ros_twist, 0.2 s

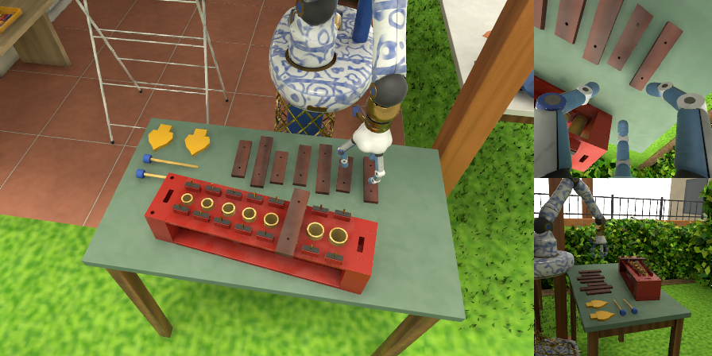R 435 173 139, 1 -1 -100, 4 100 -1, 75, tips 0 -46 146, 39 23 146, -39 23 146. Base. Camera 1091 16 901, -60 -9 -79, -15 99 0

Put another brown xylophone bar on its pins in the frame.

twist: {linear: {x: -0.150, y: 0.129, z: -0.106}, angular: {x: 0.02, y: -0.01, z: 0.08}}
gripper: {position: 0.076}
thumb: {thumb_x: 0.000, thumb_y: 0.000, thumb_z: 0.000}
index: {index_x: 0.000, index_y: 0.000, index_z: 0.000}
middle: {middle_x: 0.000, middle_y: 0.000, middle_z: 0.000}
cmd_vel: {linear: {x: 0.000, y: 0.000}, angular: {z: 0.00}}
